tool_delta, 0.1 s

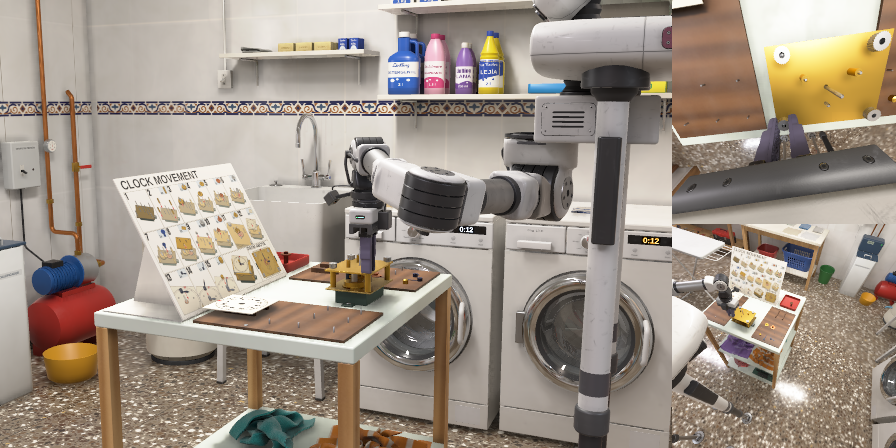R 63 323 1494, 0 100 0, 31 0 95, 14. Base. Camera 403, 0 16 99, 100 0 0

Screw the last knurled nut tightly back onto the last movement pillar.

R500500501500500563486 B500500500
